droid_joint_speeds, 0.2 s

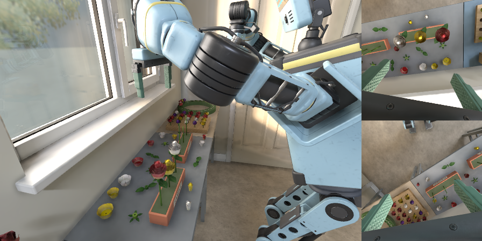R joints 131 18 -66 98 -63 115 -89, 361 -53 507, 0 0 -100, 0 100 0, 110. L joints 149 63 -103 92 110 -109 27, 449 412 462, 3 -4 -100, 5 100 -4, 110. Torso joints 464. Base. Camera 56 831 590, 53 -75 -39, -82 -57 -3

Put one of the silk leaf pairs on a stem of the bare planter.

[0.03, -0.01, 0.01, -0.01, 0.01, 0.01, 0.01, 0.00, 0.15, -0.07, -0.15, -0.08, -0.04, -0.11, 0.08, 0.00, -0.007, 0.000, 0.000, 0.00]
